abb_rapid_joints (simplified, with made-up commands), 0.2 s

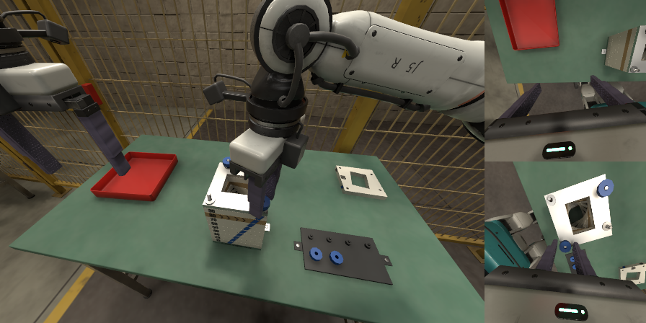R joints 105 20 -78 109 -71 101 -144, 343 -34 206, 0 0 -100, 83 -55 0, 39. L joints 129 62 -98 109 -63 109 -131, 373 300 266, 0 0 -100, -1 -100 0, 128. Torso joints 345. Base. Head 1 41. Camera 154 2 473, 76 1 -65, 2 -100 0
T_ROB_R: MoveAbsJ [104.6,19.8,-77.6,108.9,-71.0,101.4,-143.9], v10, fine, tool0;
T_ROB_R: g_MoveTo 39.5;
T_ROB_L: MoveAbsJ [128.5,61.8,-97.6,108.7,-63.4,108.8,-130.6], v10, fine, tool0;
T_ROB_L: g_MoveTo 128.0;
Set_torso [345.2];
Set_base [0.0,0.0,0.0];
Set_head [1.1,40.9];

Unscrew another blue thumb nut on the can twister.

T_ROB_R: MoveAbsJ [107.2,20.2,-80.4,108.9,-69.5,99.0,-116.5], v60, fine, tool0;
